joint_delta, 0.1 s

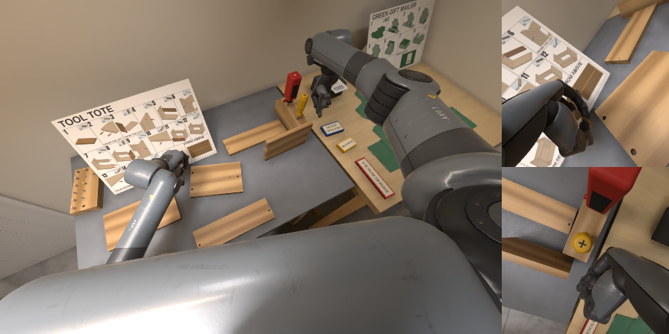R joints 64 39 -65 37 85 -98 9, 574 -353 158, -85 1 -52, 52 1 -85, 0, tips 23 44 80, 24 47 124, 6 44 75, -13 40 67. L joints -11 24 -24 115 8 -56 15, 475 192 53, 4 -1 -100, -97 26 -4, 0, tips 17 -35 107, 25 -53 109, 6 -45 64, -14 -43 57. Torso joints 843. Base. Head -9 62. Camera 113 -10 698, 46 -7 -89, -16 -99 0

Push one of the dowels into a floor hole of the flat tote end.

R499501500504500499502500t501500500i500500500m500500500r500500500 L503475485478461511517500t502496499i500504498m500500500r500500500 B500500500
